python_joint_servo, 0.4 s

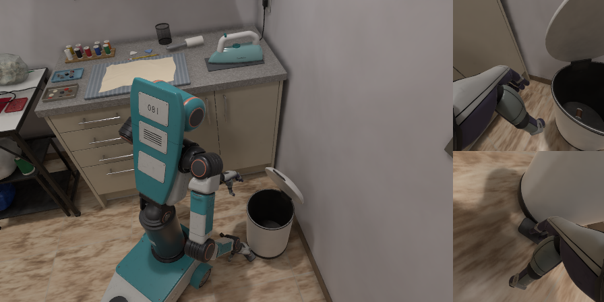R joints -10 11 0 78 -7 -26 36, 203 -289 49, -30 8 -95, 87 -38 -31, 93, tips 15 -10 122, 21 103 119, 2 122 118, -13 105 119, -28 102 98. L joints 47 4 -88 118 -23 -99 97, 374 -185 425, 10 -37 -93, -99 -12 -6, 79, tips 15 0 122, 21 -94 122, 4 -95 123, -12 -95 119, -28 -94 102. Torso joints 21. Camera -364 -677 1603, 56 42 -71, 55 -83 -5
right.servo_j([-0.172, 0.186, 0.002, 1.359, -0.120, -0.449, 0.622])
right.gripper.move(0.093)
right.move_thumb(0.015, -0.010, 0.122)
right.move_index(0.021, 0.103, 0.119)
right.move_middle(0.002, 0.122, 0.118)
right.move_ring(-0.013, 0.105, 0.119)
right.move_little(-0.028, 0.102, 0.098)
left.servo_j([0.820, 0.063, -1.528, 2.066, -0.397, -1.729, 1.688])
left.gripper.move(0.079)
left.move_thumb(0.015, 0.000, 0.122)
left.move_index(0.021, -0.094, 0.122)
left.move_middle(0.004, -0.095, 0.123)
left.move_ring(-0.012, -0.095, 0.119)
left.move_little(-0.028, -0.094, 0.102)
torso.move(0.021)

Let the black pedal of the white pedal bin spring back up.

right.servo_j([-0.247, 0.224, -0.005, 1.523, -0.066, -0.555, 0.614])
right.move_middle(0.003, 0.119, 0.120)
left.servo_j([0.810, 0.115, -1.526, 2.132, -0.419, -1.769, 1.702])
left.gripper.move(0.080)
left.move_ring(-0.012, -0.096, 0.119)
